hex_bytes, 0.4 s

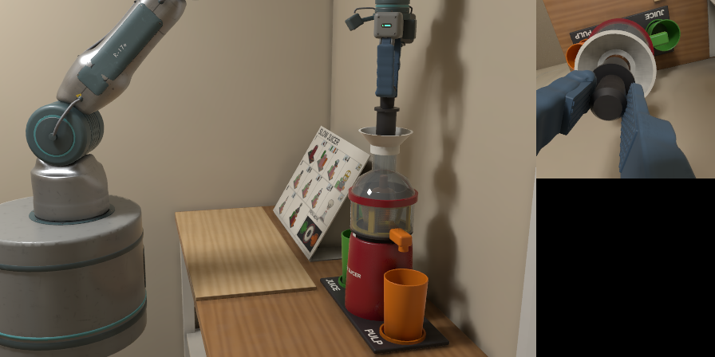R 231 155 1254, 0 100 -1, 32 1 95, 27. Camera 610, 0 25 97, 100 0 0

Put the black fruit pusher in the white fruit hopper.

80480B8817E3804801E38
